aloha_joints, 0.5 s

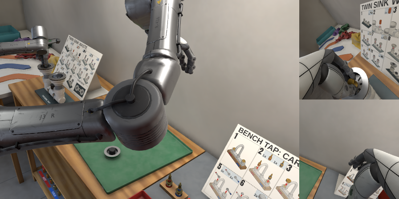R joints 89 54 -48 89 -111 94 -131, 667 -140 490, 0 0 -100, 100 0 0, 104, tips 9 -10 133, 25 112 135, 7 113 135, -11 113 131. L joints -13 72 10 106 36 -96 97, 405 747 193, 1 0 -100, 1 -100 0, 13, tips 16 -34 135, 26 -62 136, 7 -64 136, -11 -43 71. Torso joints 848. Base. Camera 239 -785 843, 42 75 -51, 88 -46 5
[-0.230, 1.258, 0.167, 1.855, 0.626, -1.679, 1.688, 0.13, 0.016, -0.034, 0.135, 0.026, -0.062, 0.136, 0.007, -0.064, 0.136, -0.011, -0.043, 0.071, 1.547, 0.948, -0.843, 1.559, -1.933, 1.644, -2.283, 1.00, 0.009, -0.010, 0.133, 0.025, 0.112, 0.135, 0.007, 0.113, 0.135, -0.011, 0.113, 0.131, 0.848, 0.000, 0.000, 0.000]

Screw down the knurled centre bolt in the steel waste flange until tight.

[-0.448, 1.269, 0.325, 1.898, 0.694, -1.302, 1.260, 0.00, 0.017, -0.046, 0.131, 0.025, -0.057, 0.134, 0.006, -0.058, 0.133, -0.011, -0.044, 0.065, 1.550, 0.947, -0.843, 1.556, -1.932, 1.645, -2.284, 1.00, 0.009, -0.010, 0.133, 0.025, 0.112, 0.135, 0.007, 0.113, 0.135, -0.011, 0.113, 0.131, 0.846, 0.000, 0.000, 0.000]
